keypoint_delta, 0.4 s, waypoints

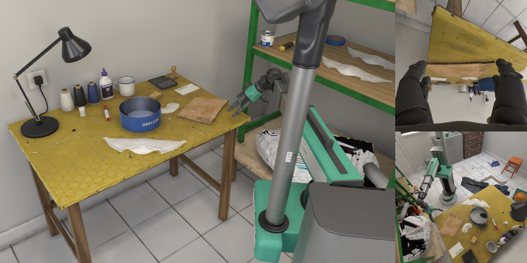R 214 900 1556, -60 77 24, -38 0 -93, 126, tips 19 -74 146, 18 74 147, -18 74 147, -18 -74 147. Camera 972, 1 56 83, 100 -2 0

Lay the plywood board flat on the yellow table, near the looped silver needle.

done
